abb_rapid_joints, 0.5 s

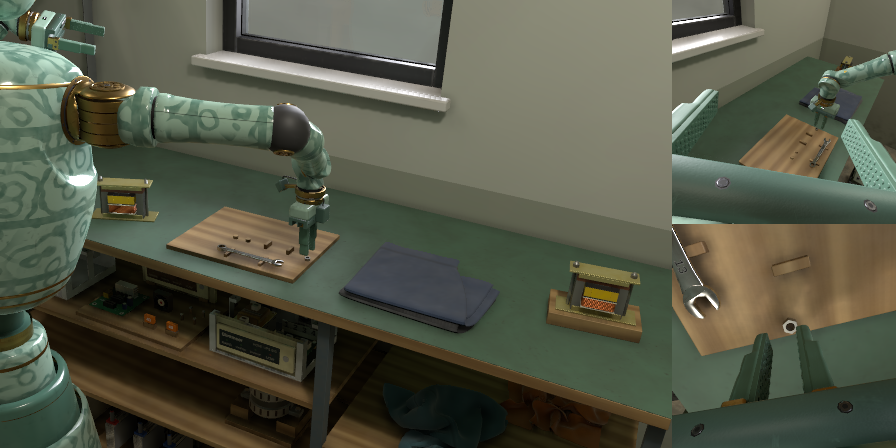R joints 98 75 -123 86 -107 68 -88, 413 -525 49, 0 -1 -100, 98 -18 0, 23. L joints 113 50 -87 136 61 -27 -126, 399 -11 472, 38 -91 -18, -92 -35 -15, 110. Torso joints 342. Base. Camera -1065 -927 815, 89 20 -42, 25 -97 7
T_ROB_R: MoveAbsJ [97.8,75.2,-122.9,86.1,-106.7,68.5,-88.0], vmax, fine, tool0;
T_ROB_R: g_MoveTo 22.9;
T_ROB_L: MoveAbsJ [112.8,50.2,-87.1,135.8,60.6,-26.6,-126.5], vmax, fine, tool0;
T_ROB_L: g_MoveTo 110.0;
Set_torso [341.6];
Set_base [0.0,0.0,0.0];

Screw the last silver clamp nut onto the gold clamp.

T_ROB_R: MoveAbsJ [93.6,72.0,-122.5,81.9,-103.5,64.3,-89.4], vmax, fine, tool0;
T_ROB_R: g_MoveTo 23.2;
Set_base [0.1,0.0,0.0];
